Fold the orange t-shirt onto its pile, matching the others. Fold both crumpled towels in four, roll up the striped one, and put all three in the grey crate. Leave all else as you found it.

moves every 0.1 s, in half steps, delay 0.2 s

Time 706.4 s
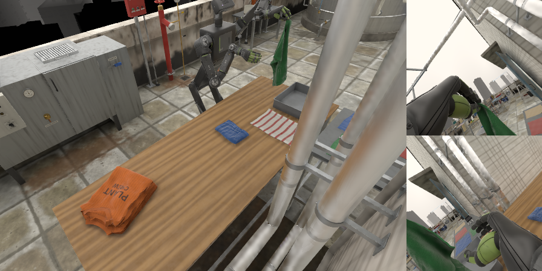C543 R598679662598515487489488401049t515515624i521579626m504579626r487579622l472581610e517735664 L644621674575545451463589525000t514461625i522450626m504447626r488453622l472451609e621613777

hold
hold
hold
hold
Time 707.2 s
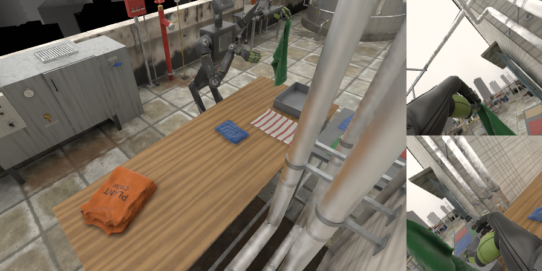C543 R598679662598515487489488401049t515515624i521579626m504579626r487579622l472581610e517735664 L644621674575545451463589525000t514461625i522450626m504447626r488453622l472451609e621613777

hold
hold
hold
hold
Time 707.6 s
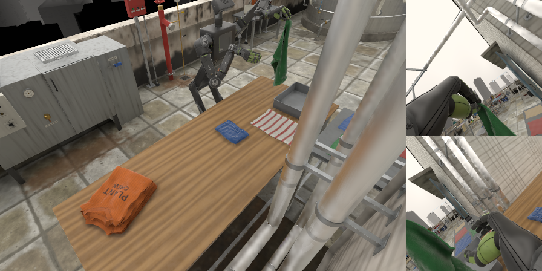C543 R598679662598515487489488401049t515515624i521579626m504579626r487579622l472581610e517735664 L644621674575545451463589525000t514461625i522450626m504447626r488453622l472451609e621613777

hold
hold
hold
hold
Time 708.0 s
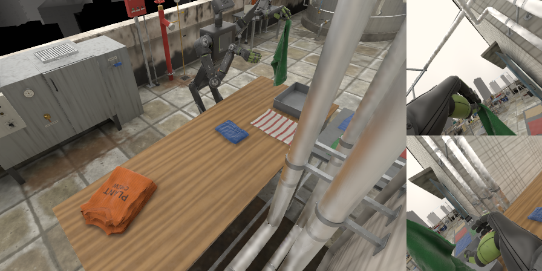C543 R598679662598515487489488401049t515515624i521579626m504579626r487579622l472581610e517735664 L644621674575545451463589525000t514461625i522450626m504447626r488453622l472451609e621613777

hold
hold
hold
hold
hold
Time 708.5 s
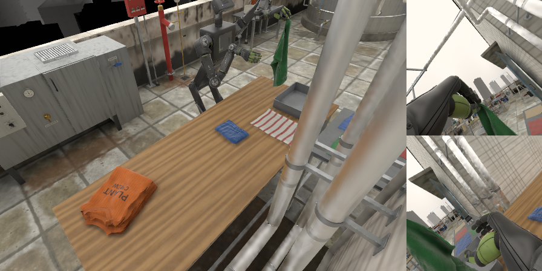C543 R598679662598515487489488401049t515515624i521579626m504579626r487579622l472581610e517735664 L644621674575545451463589525000t514461625i522450626m504447626r488453622l472451609e621613777

hold
hold
hold
hold
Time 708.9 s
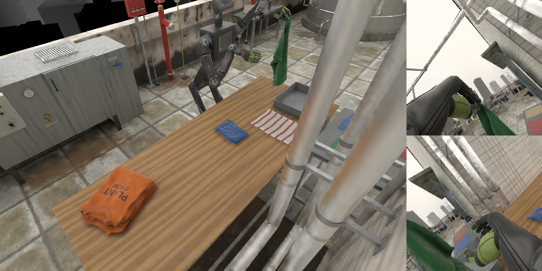C543 R598679662598515487489488401049t515515624i521579626m504579626r487579622l472581610e517735664 L644621674575545451463589525000t514461625i522450626m504447626r488453622l472451609e621613777

hold
hold
hold
hold
hold
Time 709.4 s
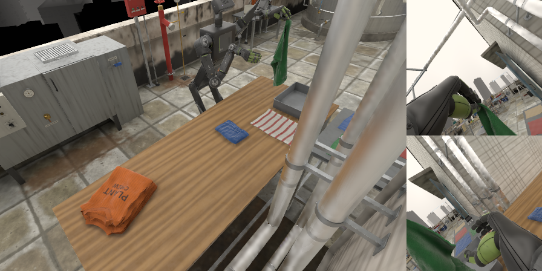C543 R598679662598515487489488401049t515515624i521579626m504579626r487579622l472581610e517735664 L644621674575545451463589525000t514461625i522450626m504447626r488453622l472451609e621613777

hold
hold
hold
hold
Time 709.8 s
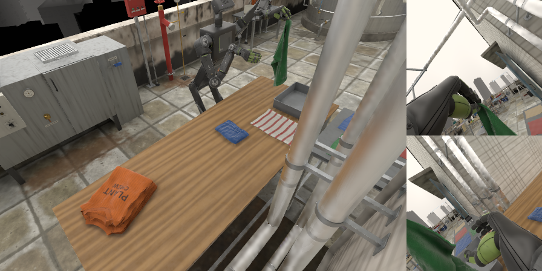C543 R598679662598515487489488401049t515515624i521579626m504579626r487579622l472581610e517735664 L644621674575545451463589525000t514461625i522450626m504447626r488453622l472451609e621613777

hold
hold
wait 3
R508494503
R520492503503498500500t501502500i500499500m500499500r500499500l500499500
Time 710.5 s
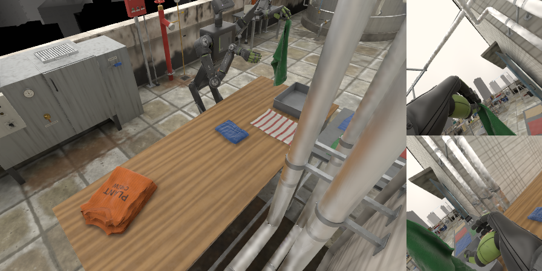C543 R598679662598515487489488401049t515515624i521579626m504579626r487579622l472581610e517735664 L644621674575545451463589525000t514461625i522450626m504447626r488453622l472451609e621613777

R534492503t500501500
R542490503504496499500t500501500e528480491
R545490503504496499500i500499500m500499500r500499500e528476486
R544494501503496500500t500501500r500498500l500499500e527474484
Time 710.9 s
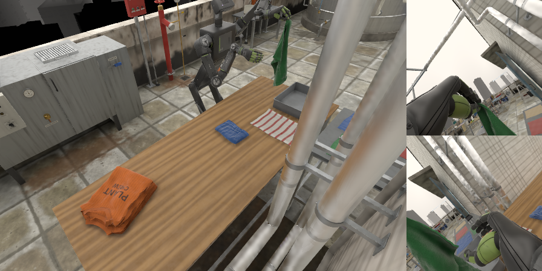C543 R603678662598515488489489401048t515516624i521578626m504579626r487579622l472581610e521734665 L643621674575545451463589525000t514461625i522450626m504447626r488453622l472451609e621613777

R544496501503498500500t500505499i500497499m500498499e525478489
R544498499503498500500t500501500i500499500m500499500l500498500e523476489
R544502499t500505500i500497500m500498500e520482494
R542504497t500499500i500501500m500501500r500499500e518488501
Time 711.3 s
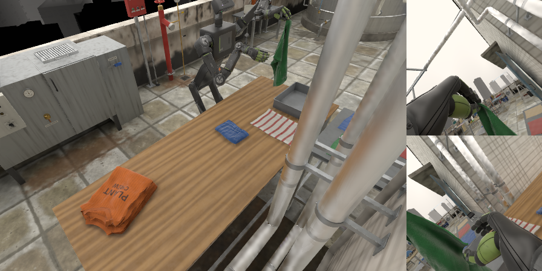C543 R615677663598515491492492401043t515518624i521576625m504577625r487577622l472580609e528727662 L644621674575545451463589525000t514461625i522450626m504447626r488453622l472451609e621613777

R535504499t500504500i500498500m500499500e516492504
R524502499t500498500i500500501m500499500
R510502499i500499500
Rt500498500
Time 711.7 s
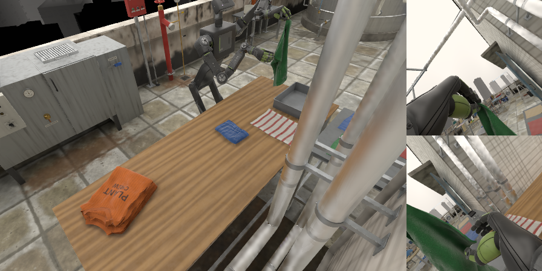C543 R624678662598515492493493401040t515520624i521575625m504577625r488576622l472578609e532725662 L644621674575545451463589525000t514461625i522450626m504447626r488453622l472451609e621612777

hold
Ri500501500
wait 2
R500498500t500503500i500498500m500499500r500499500l500498500
R504498501t501508499i500495499m500498499r500497500l500496500
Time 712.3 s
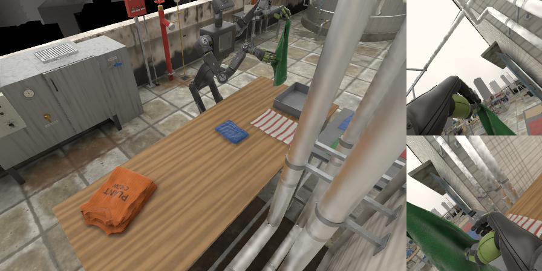C543 R625679662598515492493493401042t515519624i521575625m504576625r488576622l472578609e532725663 L644621674575545451463589525000t514461625i522450626m504447626r488453622l472451609e621612777

R508498500t500504500i500498500m500498500
R511498500t501512498i500494499m500496499r500496500l500497500
R513498499t500501500i500499500m500499500
R513500499t500509498i500495499m500497499r500497500l501497500
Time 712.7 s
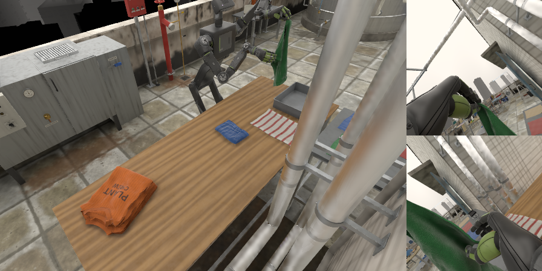C543 R627679662598515492493493401031t515526624i521571625m504573625r488573622l472574609e533724663 L644621674575545451463589525000t514461625i522450626m504447626r488453622l472451609e621612777

R508498500t499498501i500501501m500501501
R506498500t500506499i500497500m500498500
Rt500497501i500501501m500500501
Rt500494501m500498500
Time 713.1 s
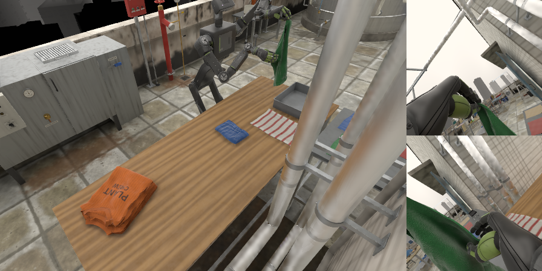C543 R630679662598515492493493401025t515530623i521569625m504572625r488570622l473572609e534724664 L644621674575545451463589525000t514461625i522450626m504447626r488453622l472451609e621612777

hold
hold
Rm500499500
Ri500499500m500501500r500498500l500499500
